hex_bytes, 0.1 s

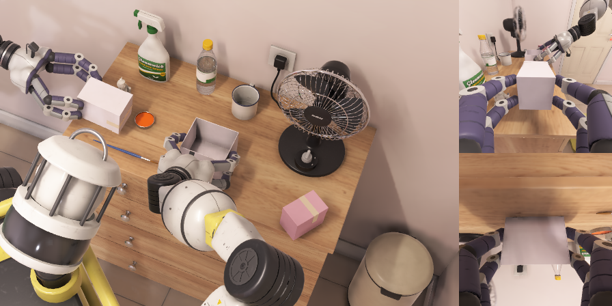R 24 1633 1118, 30 59 75, -93 0 37, 134, tips 29 -81 235, 29 79 235, -29 79 235, -29 -81 235. L -343 1582 1290, 90 25 -35, -37 0 -93, 84, tips 29 55 234, 29 -54 234, -29 -54 234, -29 54 234. Camera 1698, 5 82 57, 100 -6 0

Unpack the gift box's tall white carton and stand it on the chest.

80080080080080080068880080080080080080080080080080080080075E80D7B37F086E7FDA88800800800800800800800800800800800800
